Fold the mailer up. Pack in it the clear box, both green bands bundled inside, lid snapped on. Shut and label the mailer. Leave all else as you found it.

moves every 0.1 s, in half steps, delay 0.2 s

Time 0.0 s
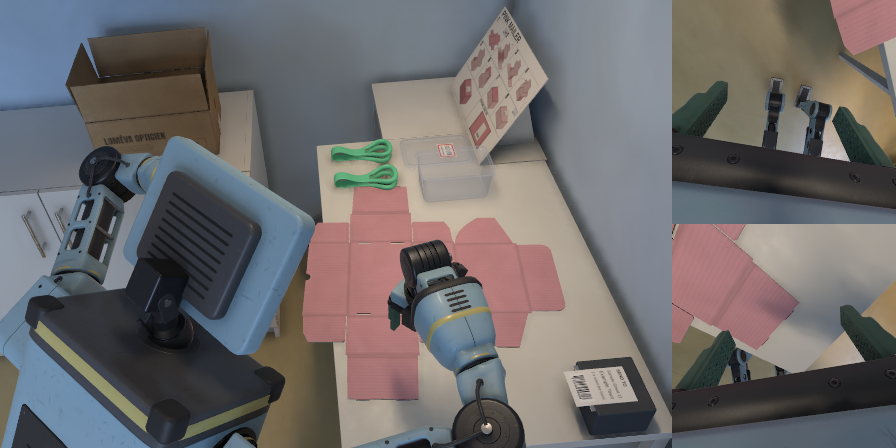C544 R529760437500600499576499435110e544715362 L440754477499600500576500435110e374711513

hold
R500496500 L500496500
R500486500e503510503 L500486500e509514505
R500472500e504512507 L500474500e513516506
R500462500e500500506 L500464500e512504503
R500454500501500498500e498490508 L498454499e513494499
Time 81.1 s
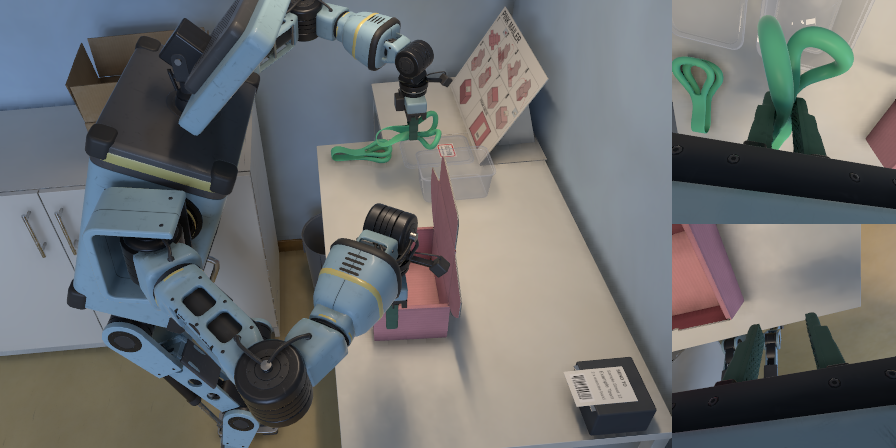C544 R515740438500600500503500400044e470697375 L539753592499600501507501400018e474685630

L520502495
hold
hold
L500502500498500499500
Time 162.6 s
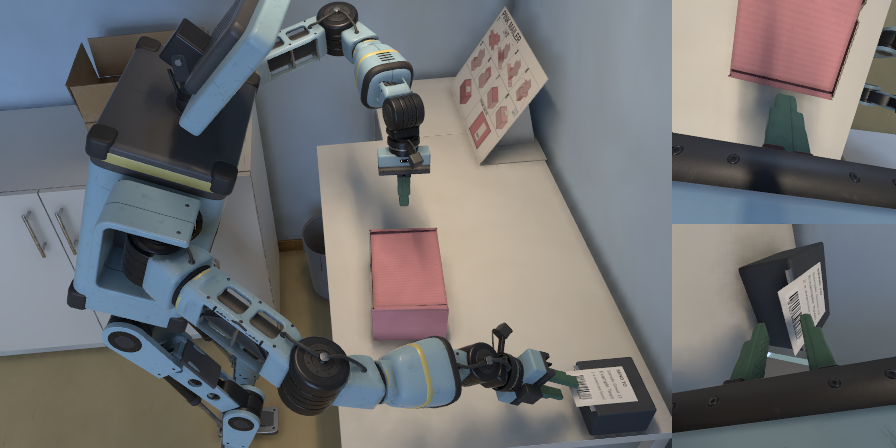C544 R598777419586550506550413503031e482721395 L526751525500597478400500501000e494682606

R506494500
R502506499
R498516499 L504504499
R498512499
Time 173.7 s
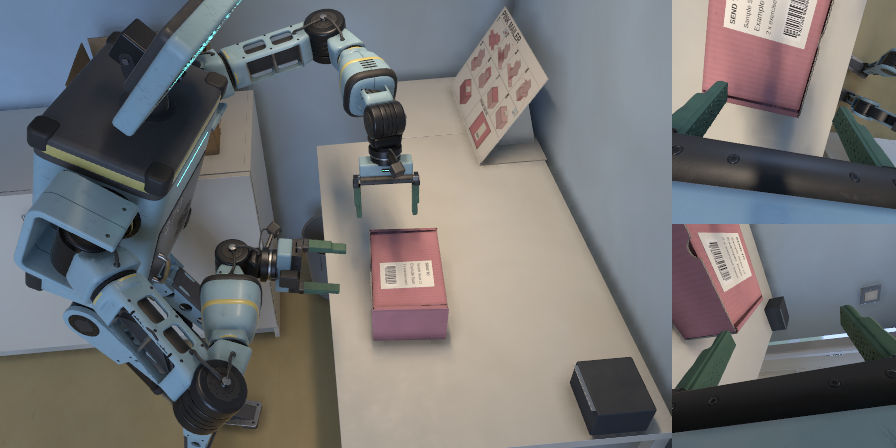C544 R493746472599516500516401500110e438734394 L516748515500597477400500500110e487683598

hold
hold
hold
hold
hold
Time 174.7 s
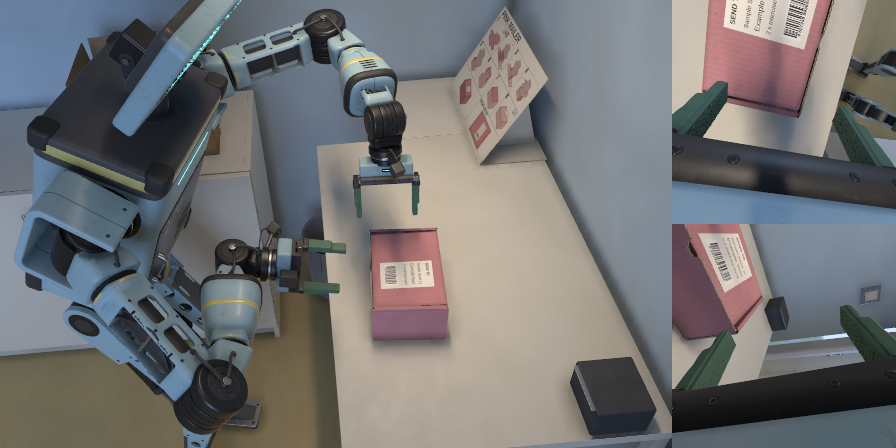C544 R493746472599516500516401500110e438735395 L516748515500597477400500500110e487683598

done
